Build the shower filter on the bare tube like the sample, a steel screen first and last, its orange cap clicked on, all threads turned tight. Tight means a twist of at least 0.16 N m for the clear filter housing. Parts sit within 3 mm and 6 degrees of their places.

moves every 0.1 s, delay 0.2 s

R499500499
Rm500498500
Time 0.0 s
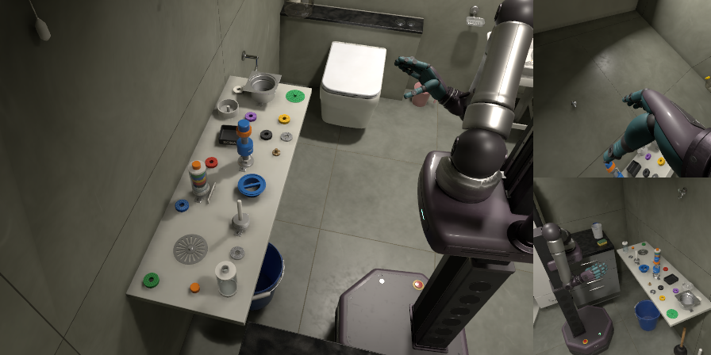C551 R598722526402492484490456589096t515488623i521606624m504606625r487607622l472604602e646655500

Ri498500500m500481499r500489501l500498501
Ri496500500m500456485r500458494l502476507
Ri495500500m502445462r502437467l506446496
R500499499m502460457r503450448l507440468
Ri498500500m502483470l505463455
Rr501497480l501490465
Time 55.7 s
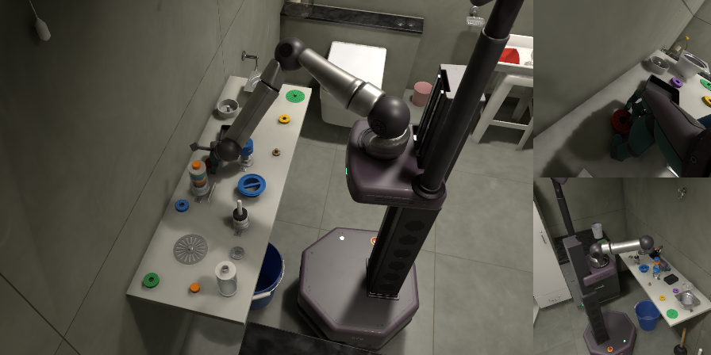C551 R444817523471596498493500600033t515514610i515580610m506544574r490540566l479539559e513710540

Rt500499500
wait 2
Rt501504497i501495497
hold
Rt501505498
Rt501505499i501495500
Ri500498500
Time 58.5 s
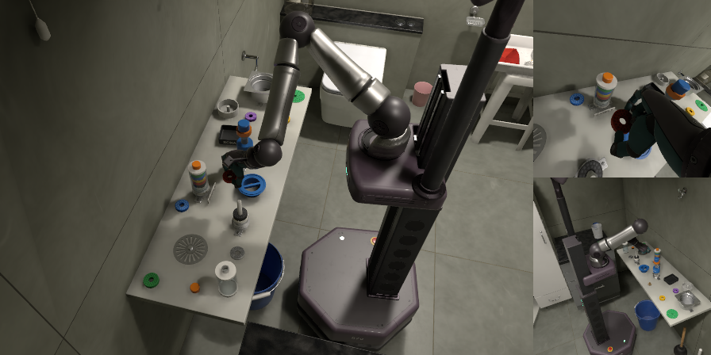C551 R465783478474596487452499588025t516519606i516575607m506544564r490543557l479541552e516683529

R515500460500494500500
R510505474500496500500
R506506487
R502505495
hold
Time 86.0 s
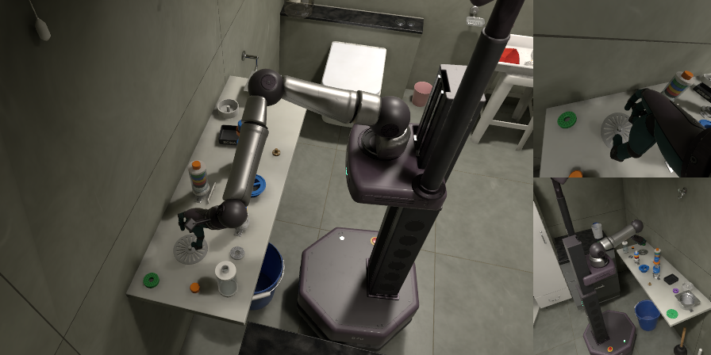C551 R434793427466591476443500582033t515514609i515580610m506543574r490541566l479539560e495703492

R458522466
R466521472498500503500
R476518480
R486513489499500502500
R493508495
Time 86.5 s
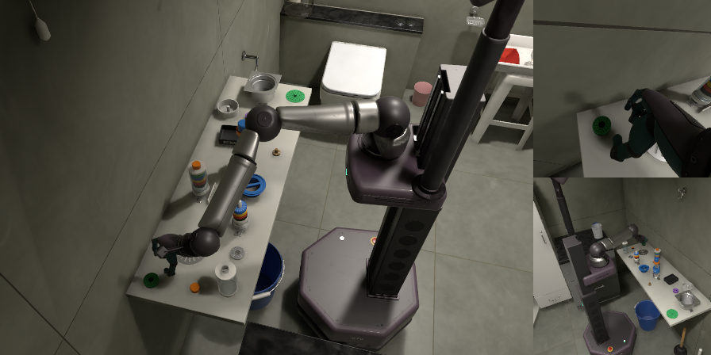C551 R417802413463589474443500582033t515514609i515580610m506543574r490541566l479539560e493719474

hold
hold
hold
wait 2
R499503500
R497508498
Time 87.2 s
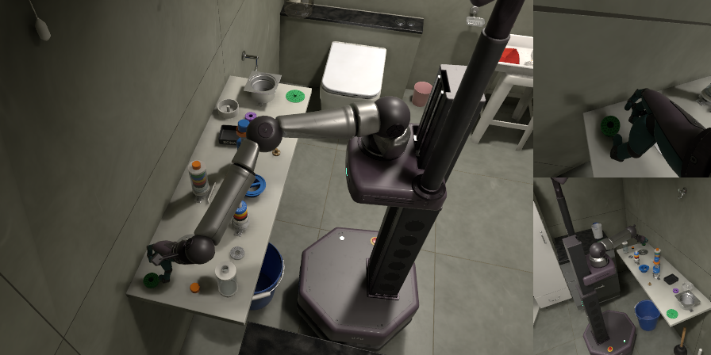C551 R413806409462588473443500582033t515514609i515580610m506543574r490541566l479539560e494723469

R493516496
R491522494
R490522493
R492520495
R494513496
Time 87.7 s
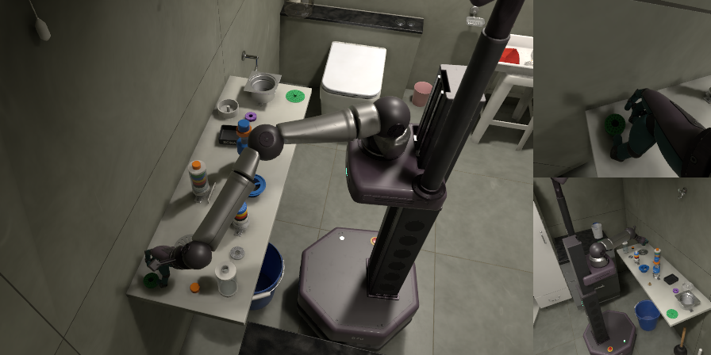C551 R411810408462589473443500582033t515514609i515580610m506543574r490541566l479539560e495728466

R497509498
R499505499
R500502500
hold
hold
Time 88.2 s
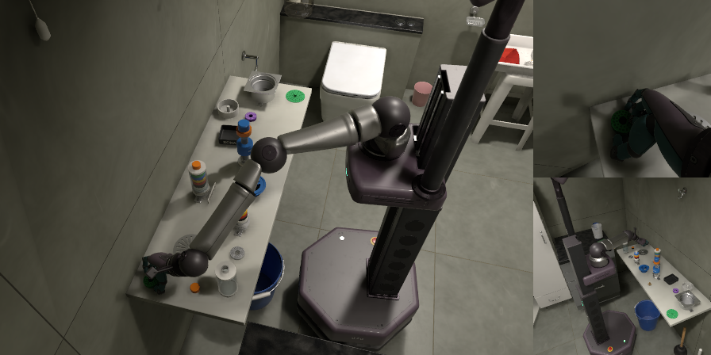C551 R408817406462588473443500582033t515514609i515580610m506543574r490541566l479539560e497735460

Rt500499500
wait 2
Rt501505497i501495497
hold
Rt501505498i501496498
Ri500499500
Rt500503499i501497499l500500499
Rt500504499i501495499m500500497r500500497l500500497
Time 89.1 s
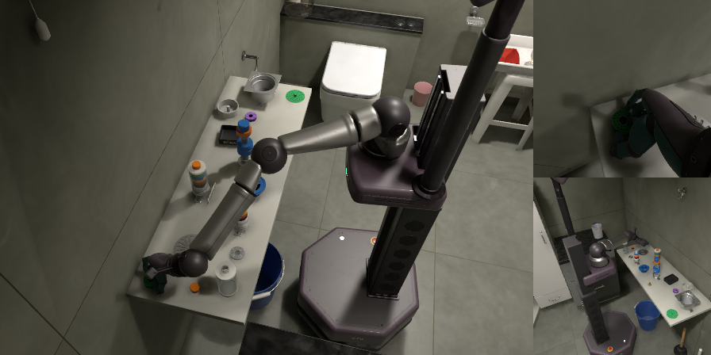C551 R408817406462588473443500582027t516517607i516576608m506543574r490541566l479539560e497735460

R501498501l501500497
R503493502m500500497r500500497
R507486504m500500497r500500497l501501498
R516475509500501500500m500500497l500500498
R526468515m500500497r500500497l500500498
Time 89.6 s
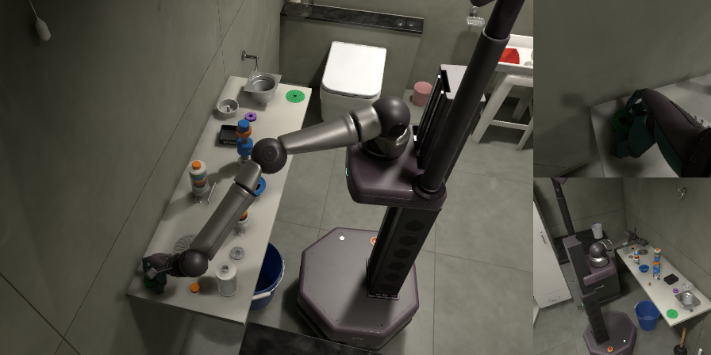C551 R408817406462588473443500582026t516518606i517575608m506543571r490541563l479539557e497735460

R536465524
R542465531m500500497r499501498l500501498
R545467536e497460551
R547469538
R547470538m500501499r500501499l500501499
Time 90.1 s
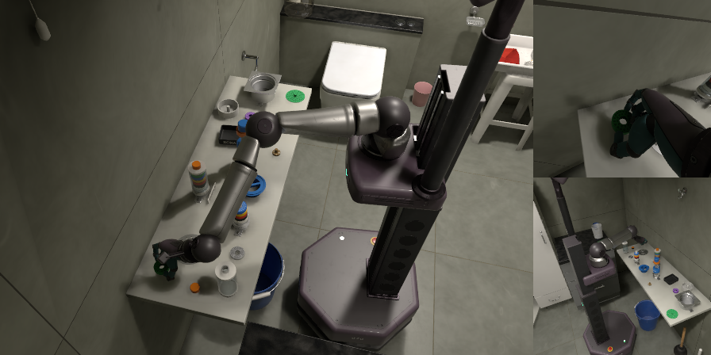C551 R417807411461588474444500583026t516518606i517575608m506543567r491541559l479539554e493720474

R547471539
R547471539
R548472539500499500500
R548472538
R548473538e519469539
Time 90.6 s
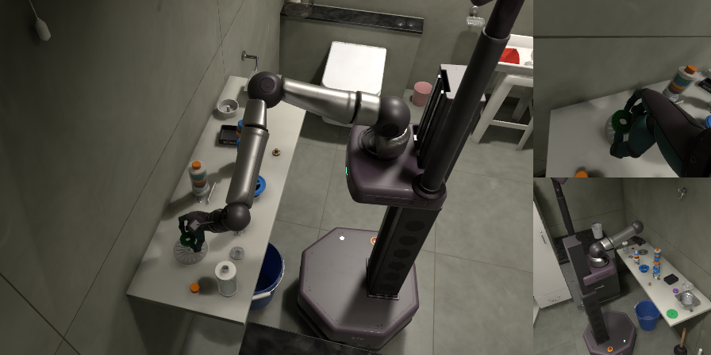C551 R438793429461588474443500582026t516519606i517575608m506544564r490542558l478541552e495703494

R548474538
R549476538
R548480537
R546487534
R537496527e515489521
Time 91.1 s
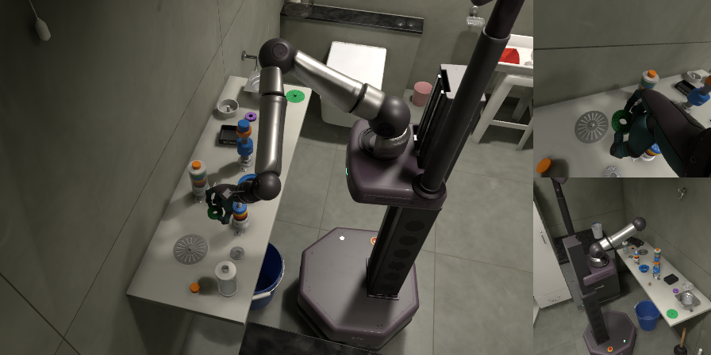C551 R458782445461588473443500582026t516519606i517575608m506544564r490542558l478541552e503689510

R528503519500501500500e508498514
R516506511
R508506505
hold
hold
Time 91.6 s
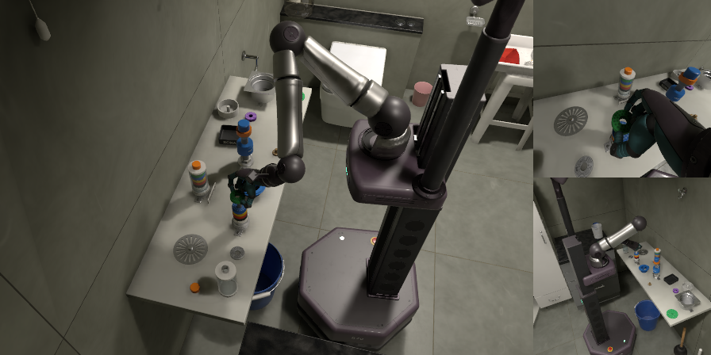C551 R473780456461588473443500582026t516519606i517575608m506544564r490542558l478541552e509684519

hold
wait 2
R501504501
R501509502
R500515501
R500517501
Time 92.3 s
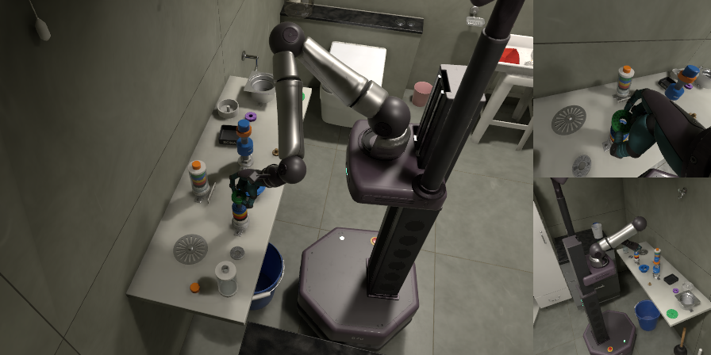C551 R473781456461588474443500582026t516519606i517575608m506544564r490542558l478541552e509685519

R501518500
R502517500
R501513501
R501508501
hold
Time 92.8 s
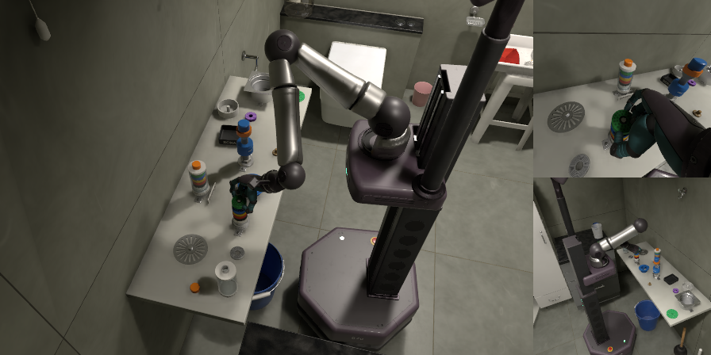C551 R473788456461588474443500582026t516519606i517575608m506544564r490542558l478541552e506690517

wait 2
Ri500497499
Rt500501500i500499500
Rt499499500i500501500
Rt500497501i500503500
Rt499495503i499504503
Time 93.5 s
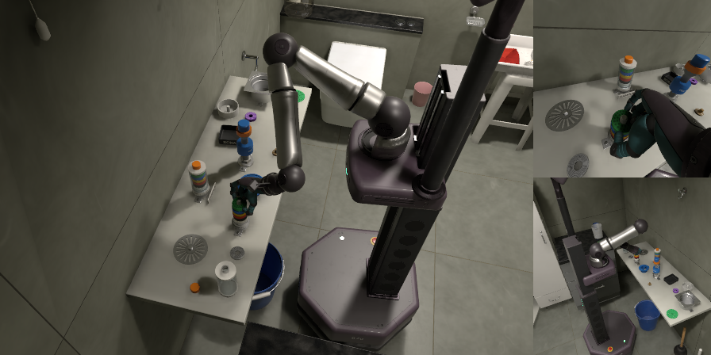C551 R473790457461588474443500582026t516518607i516576608m506544564r490542558l478541552e505691517

hold
Rm500499504r500500502l500499502
Rm500500506l500499504
Rm500500506r500497504l500499503
R503493502m500500505r500497504
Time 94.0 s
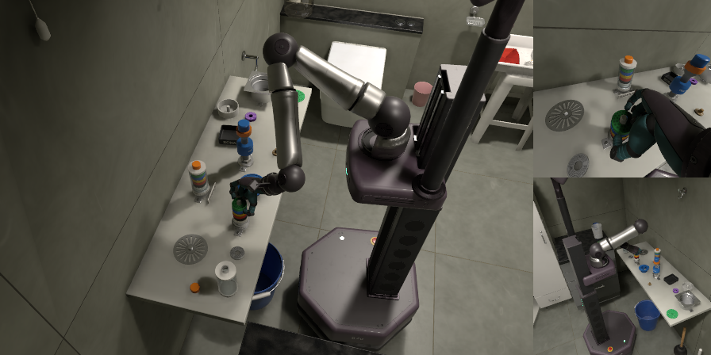C551 R473790456461588474443500582034t515513610i515580611m506544565r490542558l478541553e505691517

R505485501500500499500m500500504l500500502e506491505
R504474495501499498500r500500502
R501470484502499497500r500500502
R499477467504498495500l501500502
R500491451504498494500r500501501
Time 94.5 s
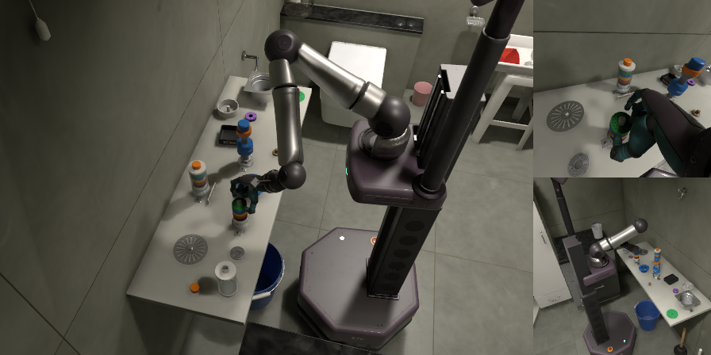C551 R474786456462589474443500582034t515513610i515580611m506544574r490539563l478540557e506688518

R502512444505498493500r500501501e475519448
R505529447504498494500r500501501l500499501e473532447
R506545462504498495500e475541455
R505551477503498496500e481540465
R503547491e487535478
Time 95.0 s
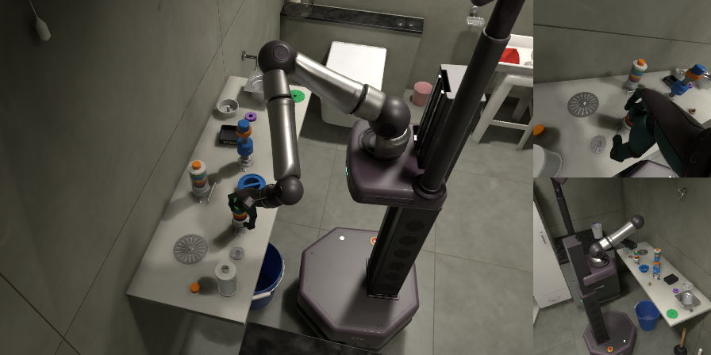C551 R474785438470593478441500581034t515513610i515580611m506544574r490540566l479540559e501690501

R501537499e492527488
R500523501
R499513501
R500506500
hold
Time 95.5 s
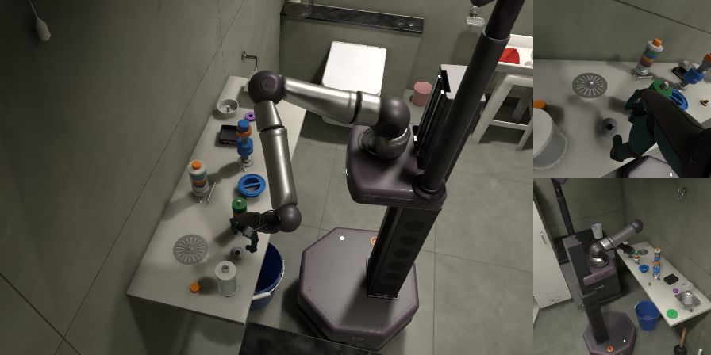C551 R475803432474595481440500580034t515513610i515580611m506544574r490540566l478539559e495704491

R501500501
hold
hold
R499505500
R497513499
R494523497
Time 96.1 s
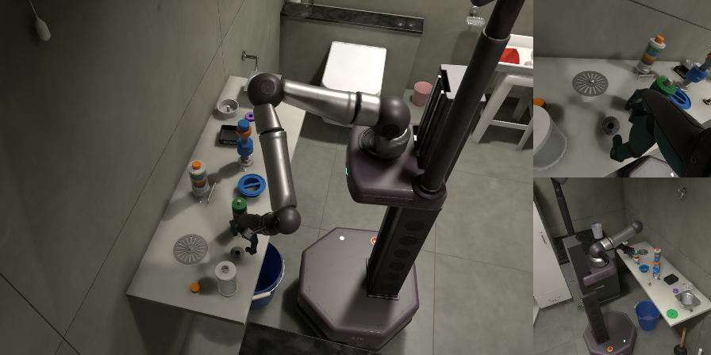C551 R475805432474595481440500580034t515513610i515580611m506544574r490540566l478539559e495705491

R493528495
R494526495
R496519496
R498511499
R499505500
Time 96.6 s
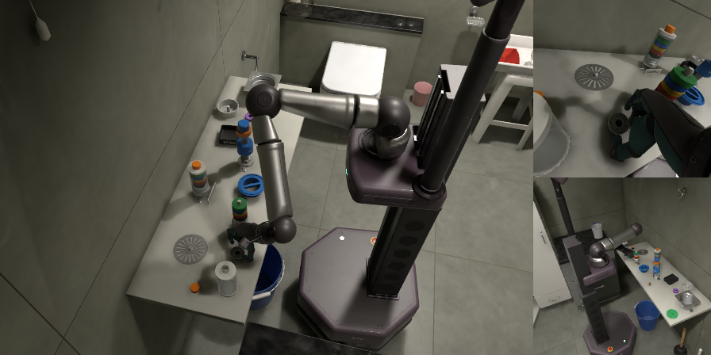C551 R472815430474595481440500580034t515513610i515580611m506544574r490540566l478539559e493711487

hold
R501500500
hold
hold
Rt501505497i501495497
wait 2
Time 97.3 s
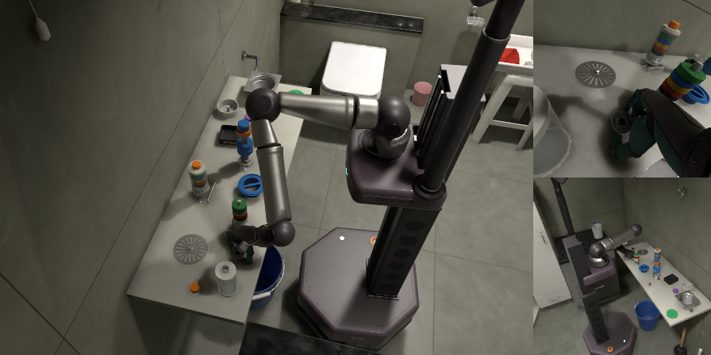C551 R472817430474595481440500580033t515513610i515580611m506544574r490540566l478539559e493714486

Rt501505499i501495499
Ri501495500
Rt500504500i500495500
Rt500501499i500498499
Rt499503498i500496498m500500497r500500497l501501498
R501496501
R502490501t500504499m500500497r500500497l501500497
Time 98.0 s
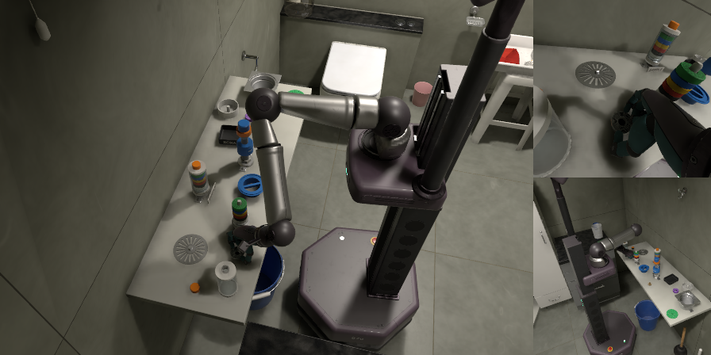C551 R472817430474595481440500580024t516519607i516573608m506544574r490540566l478539559e493714486

R505479500i501495499m500500497r500500497l500500498e502489505
R509467498500501500500m500500497r500500497l500500498e503481505
R510454499m500500497r500500497l500500498e505473509
R510445503e508464514
R507442511500500500500m500500497r500501498l500501498e511460523
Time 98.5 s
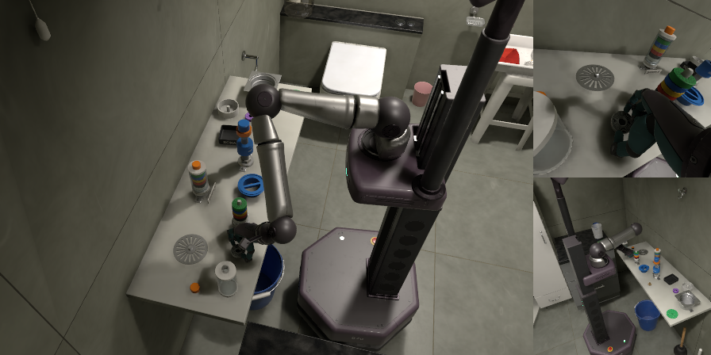C551 R473812430474595481440500580024t516519607i517574608m506544569r490540561l479540556e494710487

R504442520500498500500
R501447531
R499454541500497500500r499501499l500501499
R498465548500497500500
R497477550500497500500e530473551
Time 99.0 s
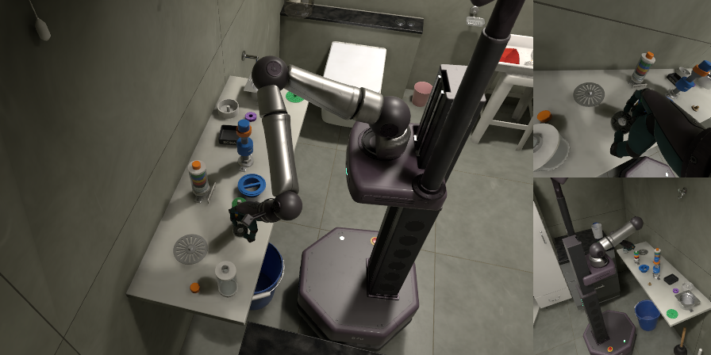C551 R475788435474595480439500579024t516519607i517574608m506544565r490541559l478541553e499693498

R498489545e525484543
R499499535500499500500e517494531
R500504522
R501506511
R500504504
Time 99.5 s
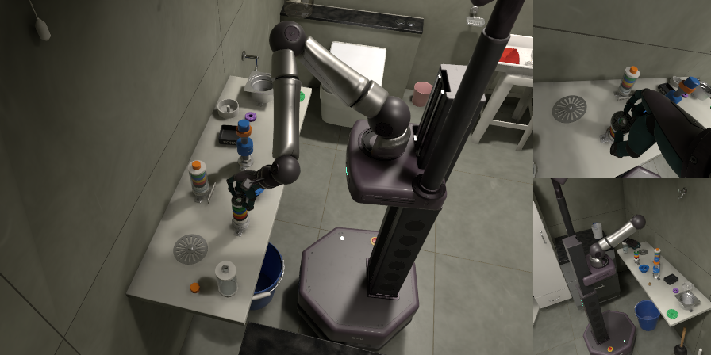C551 R474779454475595479437500577024t516519607i517574608m506544565r490541558l478541553e510682517

R501502502
hold
hold
hold
hold
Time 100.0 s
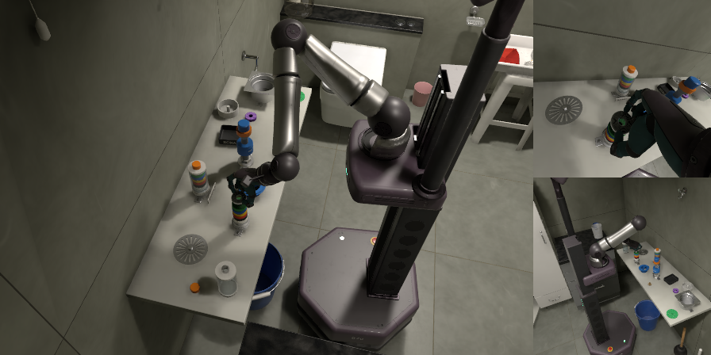C551 R473780456475595479437500577024t516519607i517574608m506544565r490541558l478541553e510682519

R501503500
R500506501
R500510501
R500512501
R501512500
R501510500
R501506500
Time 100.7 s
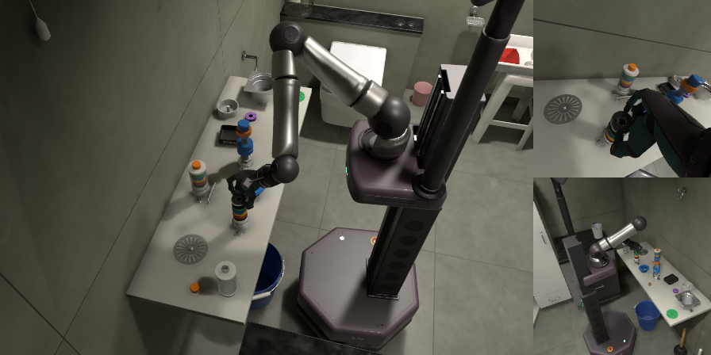C551 R473783457475595480437500577024t516519607i517574608m506544565r490541558l478541553e509684518

R501504501
Rt500503499i500496499r500501500
Rt500502499i500497499m500500501
Rm500500502r500500501l501499501
Rr500499502l501499502
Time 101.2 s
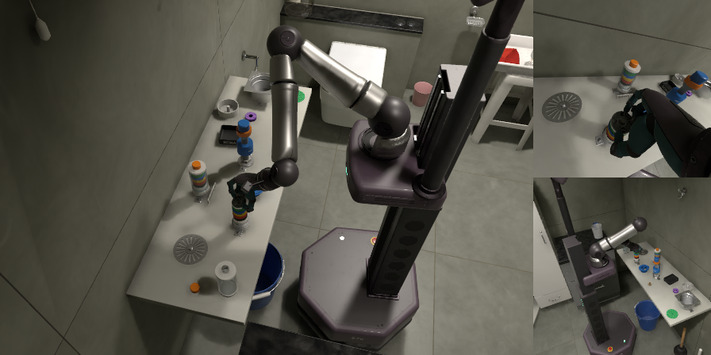C551 R473787457475595480437500577024t516519607i517574608m506544565r490542558l478541553e508686518

hold
Ri500498499r500500501
R501499500t500501500i500499500r500500499l500500499
Rt500499500i500501500
Rt499497501i500503500
Rt499494504i499506501
Rt499495503i499506503m500500503r500500502l500500502
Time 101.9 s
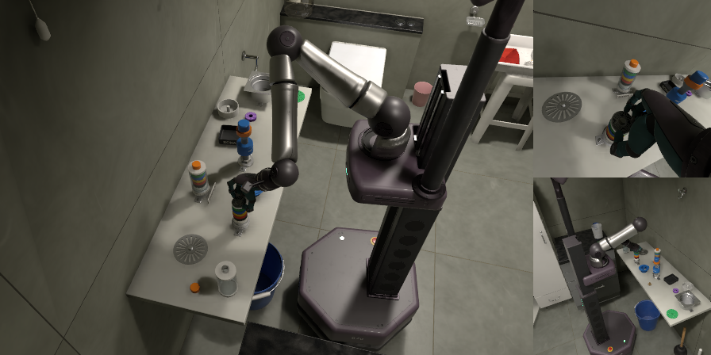C551 R473787457475595480437500577024t517519607i516574608m506544567r490541559l478540554e508686518

Ri499503502m500499505r500499504
Rm500500505r500499504
R501498501m500500504r500500504l500500502
R502492501500499500500r500500502
R502485500500498500500r500500502l500500502
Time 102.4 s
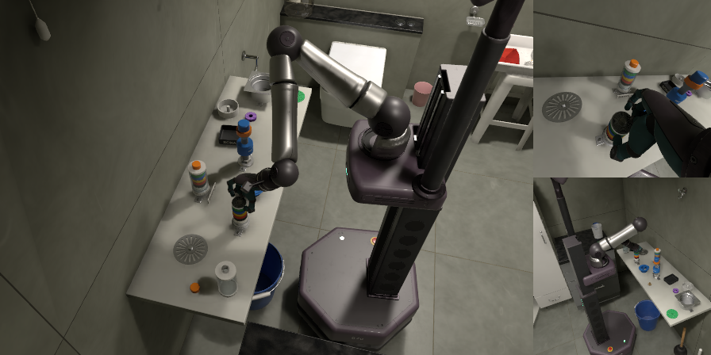C551 R473787456475595480437500577033t515513610i515580610m506543571r490540562l478540555e508686518

R500480494501493499500m500500501r500500502e509487504
R497478485502489497500l501500501e508486500
R494482474504484496500l501500501e502491494
R494487466505480496500
R494493461505478496500l500499501
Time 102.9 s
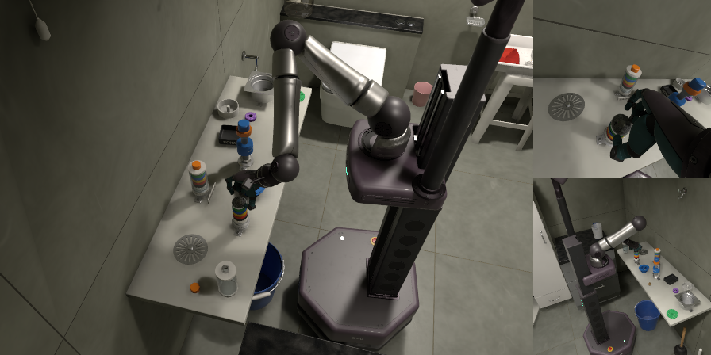C551 R473781455477595479432500573033t515513610i515580610m506544574r490540566l478540558e510682519

R494495459505477496500
R494496459505478497500
R495496459506478497500e490503479
R495496459506478498500l501500501e490505479
R495496459506478498500
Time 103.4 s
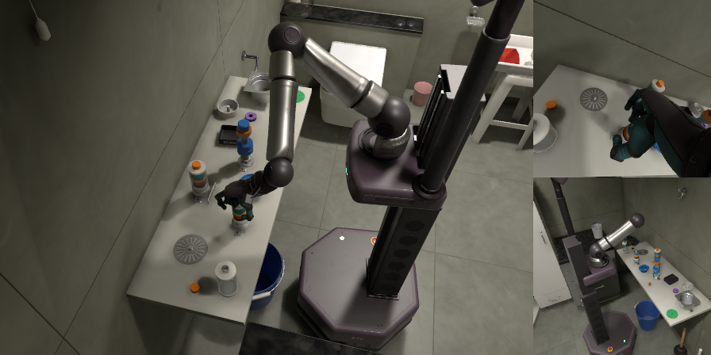C551 R471778440489598481414500552033t515513610i515580610m506544574r490540566l478539559e508681511

R496497458506477498500
R496497458506477498500
R496497458506477499500
R495497459506478500500e491508476
R496497460506479500500e492509476
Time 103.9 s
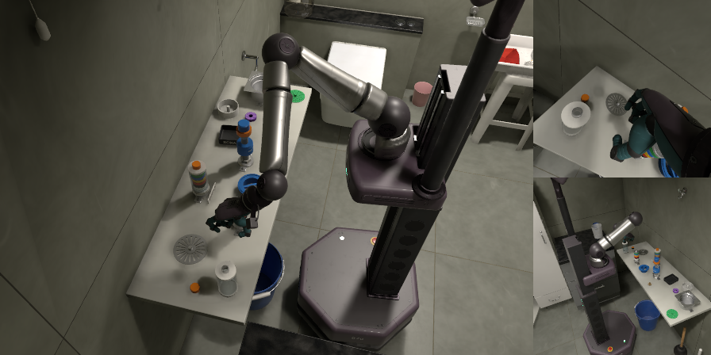C551 R469777422498599488402500521033t515513610i515580610m506544574r490540566l479539560e504682501

R497498463506480501500e492510477
R498502469505483501500
R499505477504487501500
R499507487
R500506495
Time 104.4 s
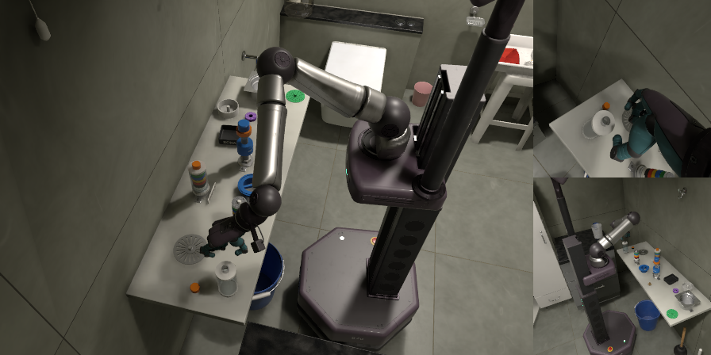C551 R467776404500600499401500486033t515513610i515580610m506544574r490540566l479539560e501686491

hold
hold
hold
hold
hold
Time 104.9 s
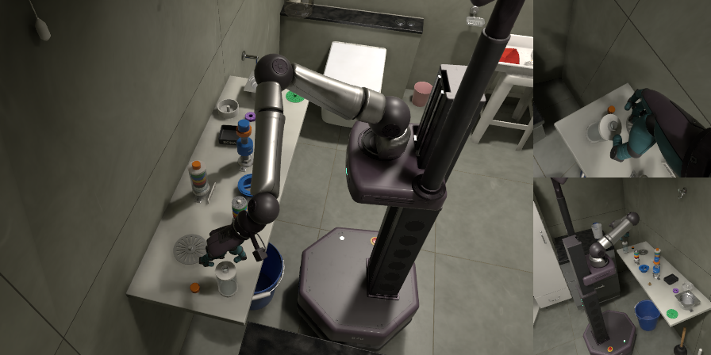C551 R466779401500600500402500480033t515513610i515580610m506544574r490540566l479539560e500688488

Ri500501502m500500501
Rt501496507i501507509m499501512
Rt501488512i502516513m499513533
Rt501480512i506521510m499544546
Rt498480506i506513505m501557536
Rt502487501i505507501m501547515
Rt499495499i503502500m501524501
Ri502502499
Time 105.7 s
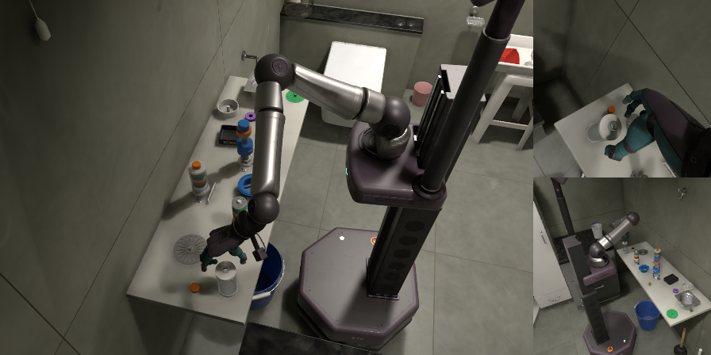C551 R466779401500600500402500481074t516497623i519601624m505570619r490540566l479539560e500688488

Rt498499500i501501500
R501500501t499510501i501493501m500493500
R501504501i500484501m500487500
R501510501t500513501m500487501
R501519501500499500500t500506500i500496500m500494500
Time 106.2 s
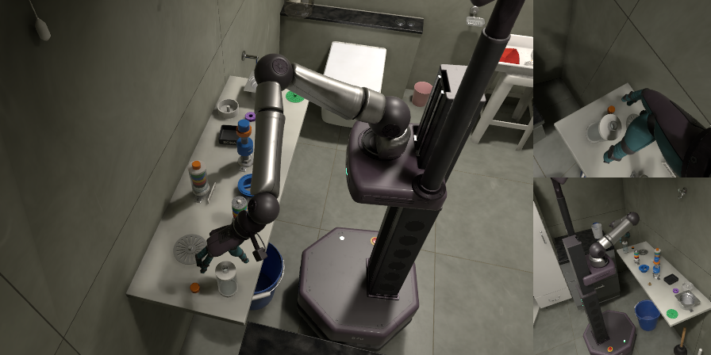C551 R466779401500600500402500481096t515490623i524604625m506604625r490540566l479539560e500688488

R501526502i500499500
R501527502t500507501i500496501m500497500r500500498l500500498
R501523502t500501500i500499500m500498500r500499500l500499500
R501517500r500500501
R501512500r500500501l500500501
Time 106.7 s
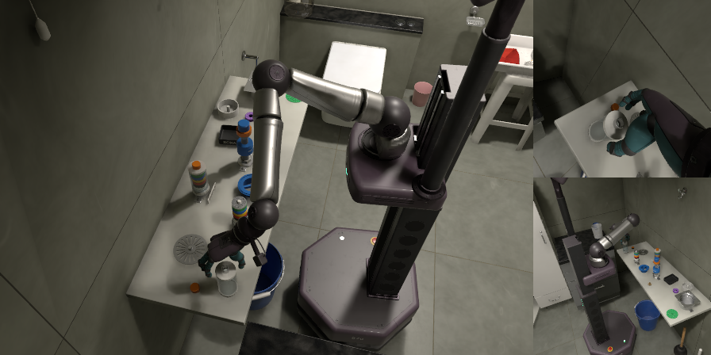C551 R466786401500600500402500480074t515502624i524591625m506592625r490540566l479539560e498692487

hold
R501503501
hold
hold
hold
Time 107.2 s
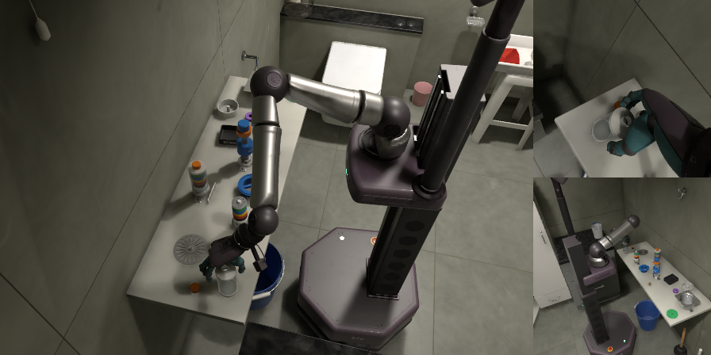C551 R466792401500600500402500480072t515503624i524590625m506590625r490540566l479539560e497695485

Rt500506500i500495500m500495500
hold
Rt500506500i500495500m500495500
Rt500505500i500495500m500495500
Rt500505500i500495500m500495500
Ri500495500m500495500
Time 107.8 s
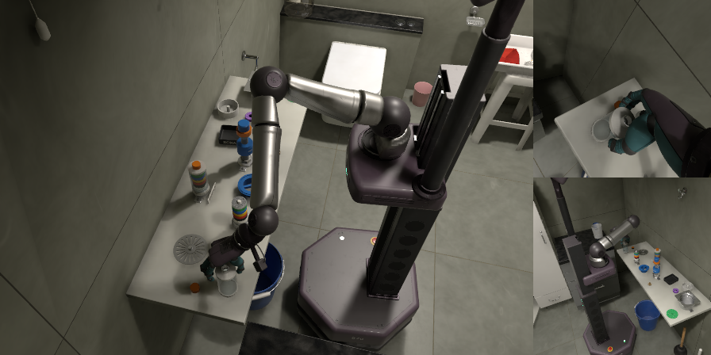C551 R466792401500600500402500480062t515509624i524586625m506585625r490540566l479539560e497695485

Rt500499500i500495500m500495500
Ri500495500m501500500
Rt500505500i500499500m500499500
Rt501514499i500498500m500496499r500500497l500500498
Rt501521497i499494499m500492498l501500497
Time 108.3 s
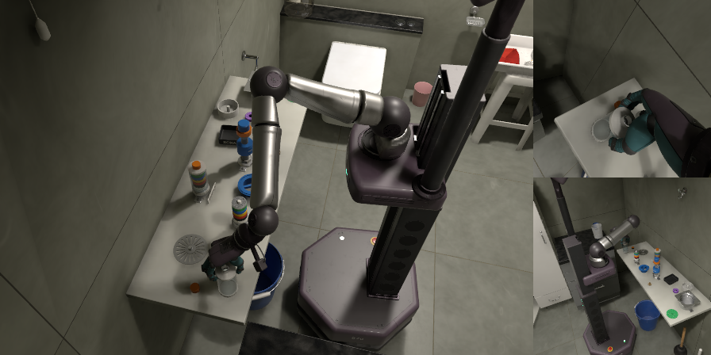C551 R466792401500600500402500480054t515510624i524578626m506580625r490540566l479539560e497695485

Ri499492499m500491498r500500497
R501498501t501519497i499489499m500489498r500500497l501501497
R501492502500501500500r500500497e500500504
R502483505500502500500r500500497l500500498e503493507
R503471514500506500500t501519497r500500497l500500498
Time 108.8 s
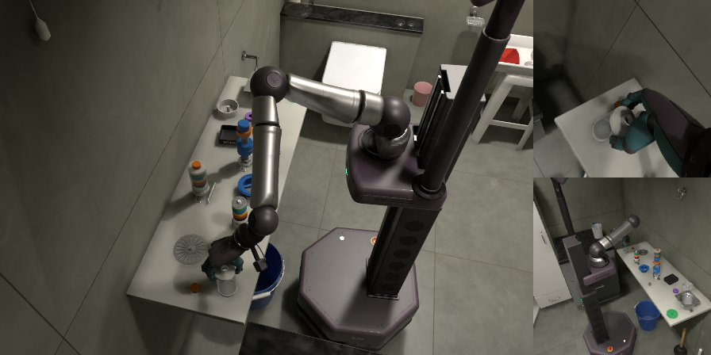C551 R466792401500600500402500480050t515514624i524579625m506580625r490540563l479539556e497695485

R504461524500510500500
R506455536500516500500r500501497l500501498
R507455545500520500500
R508457551500522500500e522466530
R508458553500523500500r500501499l500501499e524468531
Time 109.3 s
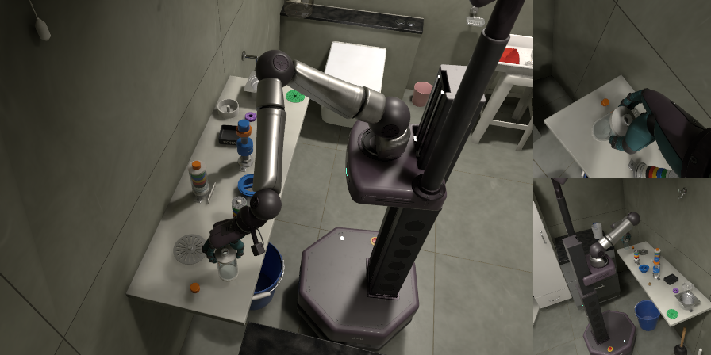C551 R467779409500600500400500493050t515514624i524579626m506579625r490540558l479540553e501687491

R509459554500524500500e526469530
R509460554500524500500
R509463555500524500500r499501499
R509466556501523500500
R509475557501522500500
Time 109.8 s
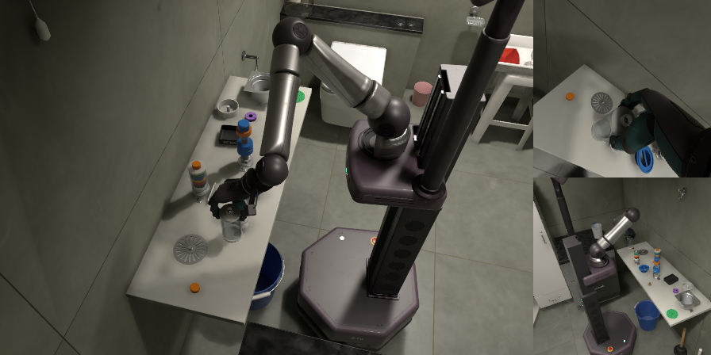C551 R470761432500600500404500527050t515514624i524579626m506579625r490541557l478542551e511672504

R509484555500521500500e528484525
R507497546500517499500
R505506534500512499500
R503509519
R502507509501503500500
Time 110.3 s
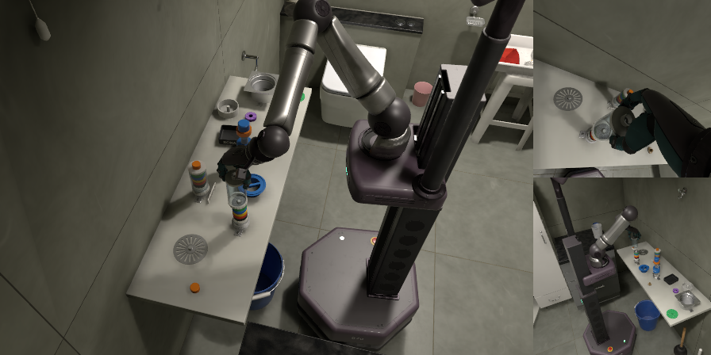C551 R473754454500600500416500555050t515514624i524579626m506579625r490542556l478542551e524663515

R502504503
hold
hold
R501499500
hold
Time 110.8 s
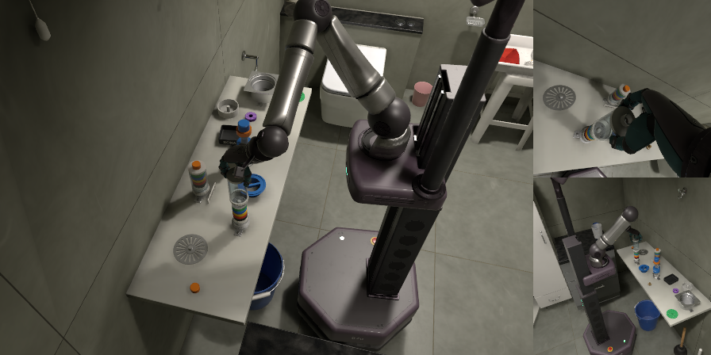C551 R473757457500600501419500558050t515514624i524579626m506579625r490542556l478542551e524663516

hold
R501503500
R501507500
R501512500
R501516500
R501521500
R501525500
R501531501
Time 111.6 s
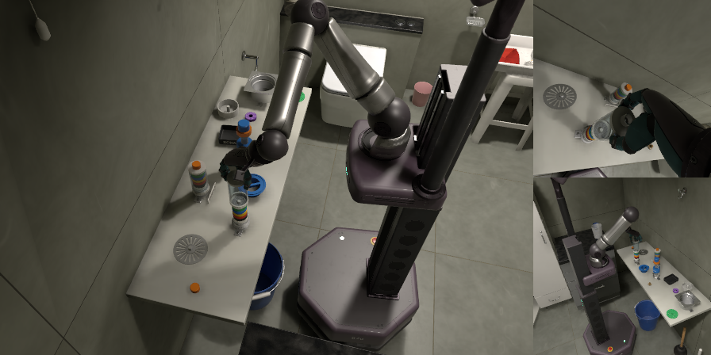C551 R473759457500600501419500558050t515514624i524579626m506579625r490542556l478542551e522665516

R501536501e479522497
R502540501
R502539501
R502533501
R501525500
